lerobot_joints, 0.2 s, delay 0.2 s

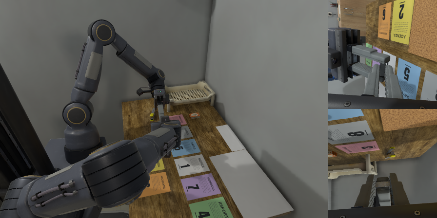R joints 0 52 37 101 28 26 -97, 414 173 1036, -9 87 -48, -99 -10 0, 23. L joints 12 22 -16 108 46 75 -45, 412 194 1046, 9 -87 -48, -5 48 -87, 9. Torso joints 546. Base. Camera 406 -495 1572, 2 82 -57, 100 -4 -3
{"right_j1.pos": 0.2, "right_j2.pos": 51.5, "right_j3.pos": 37.2, "right_j4.pos": 100.6, "right_j5.pos": 28.3, "right_j6.pos": 25.5, "right_j7.pos": -97.2, "right_grip.pos": 21, "left_j1.pos": 12.3, "left_j2.pos": 21.8, "left_j3.pos": -15.8, "left_j4.pos": 107.9, "left_j5.pos": 45.9, "left_j6.pos": 74.7, "left_j7.pos": -45.3, "left_grip.pos": 8, "t1.pos": 545.7, "forward.pos": 0.0, "left.pos": 0.0, "turn_left.pos": 0.0}

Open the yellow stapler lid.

{"right_j1.pos": 0.1, "right_j2.pos": 51.5, "right_j3.pos": 37.1, "right_j4.pos": 100.4, "right_j5.pos": 28.2, "right_j6.pos": 25.8, "right_j7.pos": -97.3, "right_grip.pos": 20, "left_j1.pos": 12.4, "left_j2.pos": 21.9, "left_j3.pos": -15.8, "left_j4.pos": 107.8, "left_j5.pos": 45.9, "left_j6.pos": 74.8, "left_j7.pos": -45.3, "left_grip.pos": 29, "t1.pos": 545.7, "forward.pos": 0.0, "left.pos": 0.0, "turn_left.pos": 0.0}
